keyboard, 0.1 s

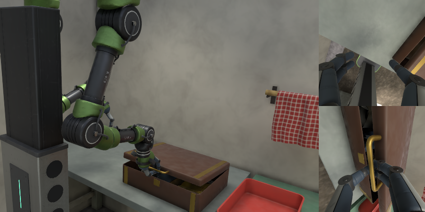R 12 597 1201, 40 72 56, 42 -69 59, 0, tips 0 -4 144, 12 2 146, -12 2 145. L -299 489 1486, 0 100 0, 98 0 -19, 80, tips 0 49 145, 12 -48 146, -12 -48 146. Base. Camera 1532, 1 23 97, 100 -5 0

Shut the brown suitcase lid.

R> f3 s1 thumb 0 5 -2 index 0 -4 -1 middle 0 -4 -1
